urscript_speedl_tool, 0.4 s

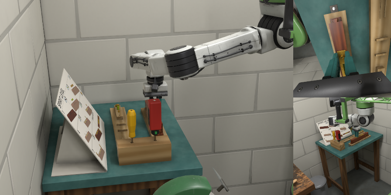R 19 663 1600, -2 100 -1, -99 -2 -15, 18. Base. Camera 1549, -1 35 94, 100 3 0

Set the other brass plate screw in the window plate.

speedl(in_tool([-0.027, 0.025, -0.041, 0.00, 0.00, 0.00]), a=5)
rq_move(206)
set_base([0.000, 0.000, 0.000])
